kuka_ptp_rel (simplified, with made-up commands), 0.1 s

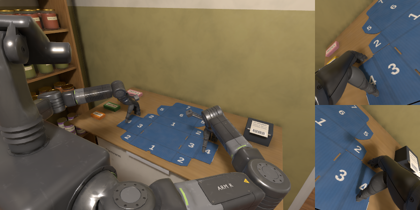R joints 79 43 -77 84 59 -70 45, 598 -237 885, -13 0 -99, 99 -2 -13, 96, tips 15 -12 123, 21 106 124, 4 106 125, -13 107 122, -28 104 102. L joints 77 39 -74 82 57 -71 43, 605 211 886, -13 0 -99, -99 2 13, 96, tips 15 12 123, 21 -106 124, 4 -106 125, -13 -107 122, -28 -104 102. Torso joints 269. Base. Camera -98 -350 1469, 76 43 -49, 49 -87 1

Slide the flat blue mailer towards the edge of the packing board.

R: PTP_REL {A1 -0.21, A2 0.88, A3 0.02, A4 1.86, A5 -0.29, A6 -0.37, A7 0.95}
L: PTP_REL {A1 0.48, A2 0.92, A3 -1.06, A4 1.61, A5 0.29, A6 0.17, A7 1.13}
